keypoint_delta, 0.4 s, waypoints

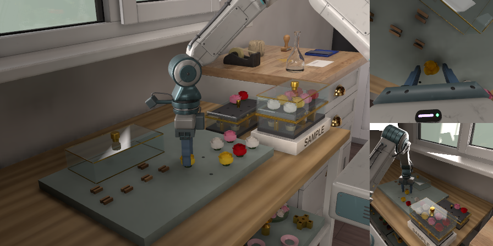R -8 427 896, 0 100 -1, 9 1 100, 56. Base. Camera 480, -1 35 94, 100 4 0

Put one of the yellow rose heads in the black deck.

R500506500500500500500500500 B500500500
